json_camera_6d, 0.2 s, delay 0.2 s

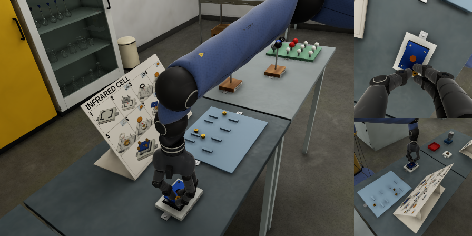R -3 218 795, 4 81 59, 96 12 -24, 0, tips 0 -12 176, 15 9 177, -15 12 178. Camera 684, -10 -82 -57
{"arm": {"position": [-0.003, 0.218, 0.795], "rotation": [0.263, -0.580, 0.771, 0.964, 0.125, -0.235], "gripper": 0.000, "thumb": [0.000, -0.012, 0.176], "index": [0.015, 0.009, 0.177], "middle": [-0.015, 0.012, 0.178]}}

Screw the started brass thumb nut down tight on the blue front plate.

{"arm": {"position": [0.000, 0.216, 0.798], "rotation": [0.882, -0.308, 0.358, 0.470, 0.506, -0.723], "gripper": 0.000, "thumb": [0.000, -0.008, 0.174], "index": [0.015, 0.007, 0.176], "middle": [-0.015, 0.006, 0.177]}}
